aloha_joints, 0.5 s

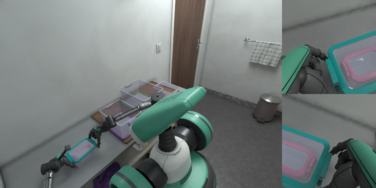R joints 101 21 -100 90 57 -48 89, 589 96 57, -3 42 -91, 100 8 0, 58, tips 15 -3 125, 15 96 125, 6 43 74, -10 40 66, -21 39 59. L joints 46 68 -36 105 71 -52 41, 572 275 56, 4 -43 -90, -100 -9 0, 58, tips 15 3 125, 15 -97 125, 6 -43 74, -10 -40 66, -21 -39 60. Torso joints 193. Base. Camera -157 349 866, 61 -59 -54, -72 -69 -6
[0.809, 1.192, -0.624, 1.837, 1.244, -0.915, 0.723, 0.60, 0.015, 0.003, 0.125, 0.015, -0.097, 0.125, 0.006, -0.043, 0.074, -0.010, -0.040, 0.066, -0.021, -0.039, 0.060, 1.766, 0.365, -1.744, 1.571, 0.996, -0.830, 1.546, 0.60, 0.015, -0.003, 0.125, 0.015, 0.096, 0.125, 0.006, 0.043, 0.074, -0.010, 0.040, 0.066, -0.021, 0.039, 0.059, 0.193, 0.000, 0.000, 0.000]

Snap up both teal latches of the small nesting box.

[0.813, 1.181, -0.629, 1.840, 1.227, -0.919, 0.735, 0.59, 0.015, 0.000, 0.125, 0.015, -0.094, 0.125, 0.006, -0.043, 0.075, -0.010, -0.040, 0.066, -0.021, -0.039, 0.059, 1.763, 0.352, -1.741, 1.561, 0.992, -0.834, 1.551, 0.60, 0.015, -0.001, 0.125, 0.015, 0.093, 0.125, 0.006, 0.043, 0.075, -0.010, 0.041, 0.065, -0.021, 0.039, 0.059, 0.193, 0.000, 0.000, 0.000]
